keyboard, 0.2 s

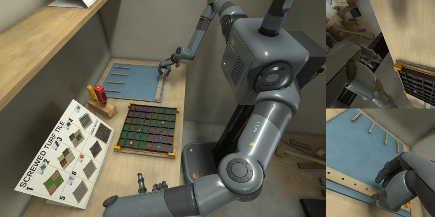R 8 775 968, -5 100 2, -95 -6 30, 24, tips 17 26 124, 25 67 125, 6 67 125, -13 40 66. L -47 689 192, -2 24 97, -77 -63 14, 94, tips 17 8 123, 29 -101 125, 6 -103 125, -13 -40 67. Base. Camera 1726, 0 77 63, 100 0 0

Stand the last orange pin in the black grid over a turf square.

R> d1 w49 e1 j1
